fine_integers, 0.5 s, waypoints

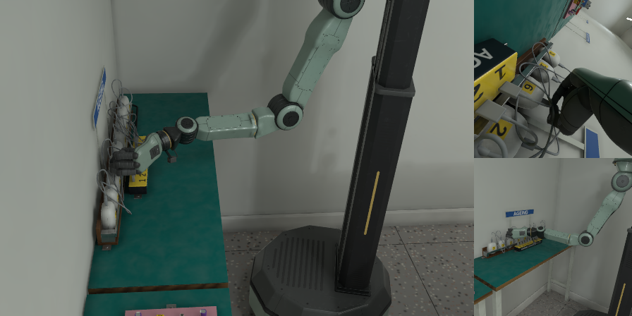R 711 394 130, 97 18 -13, -18 98 3, 0, tips 20 47 129, 25 63 131, 9 54 76, -14 52 68. Base. Camera 147 1731 1114, 11 -82 -56, -99 -15 4
71060,39442,13045,-1370,16952,1593,0,2018,4663,12868,2499,6291,13131,852,5428,7637,-1412,5186,6811,0,0,0

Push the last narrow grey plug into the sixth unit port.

71033,39424,11944,-1445,17111,1556,0,2454,6416,11777,2903,4566,11926,845,5352,7626,-1329,5102,6863,12,0,-2
